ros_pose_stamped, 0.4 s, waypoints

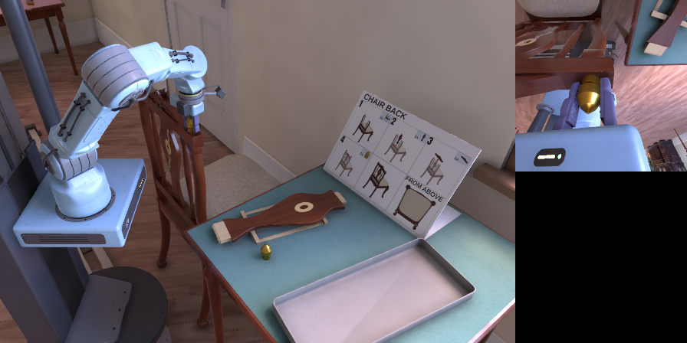R 377 135 980, 0 -1 -100, 74 -67 1, 28. Base. Camera 568 -906 1645, -1 78 -62, 100 1 0
pose: {position: {x: 0.3766, y: 0.1346, z: 0.9801}, orientation: {x: 0.914, y: 0.405, z: -0.002, w: 0.005}}
gripper: {position: 0.0282}
base: {forward: 0.0000, left: 0.0000, turn_left: 0.000}

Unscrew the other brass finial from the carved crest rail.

pose: {position: {x: 0.3798, y: 0.1306, z: 0.9801}, orientation: {x: 0.918, y: 0.396, z: -0.006, w: 0.003}}
gripper: {position: 0.0444}
base: {forward: 0.0000, left: 0.0000, turn_left: 0.001}
